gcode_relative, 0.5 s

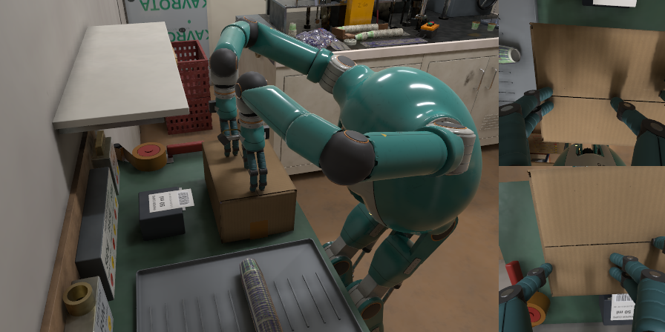R 471 -145 161, -1 0 -100, 8 100 0, 85, tips 0 -53 146, 12 49 147, -12 49 147. L 454 22 155, 0 1 -100, -8 -100 -1, 85, tips 0 51 145, 12 -50 146, -12 -50 146. Base. Camera 721 791 727, -27 -79 -56, -95 32 0

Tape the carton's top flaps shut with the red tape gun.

T1 G91 G1 X-7.2 Y-49.6 Z21.5 A-0.1 B-0.9 C-30.8 S62.9
T1 M100 (thumb) 0.0 13.1 -0.5
T1 M100 (index) 0.0 -10.6 -0.9
T1 M100 (middle) 0.0 -10.5 -0.9
T2 G91 G1 X-0.2 Y-0.5 Z-2.7 A0.0 B0.0 C0.0 S83.2
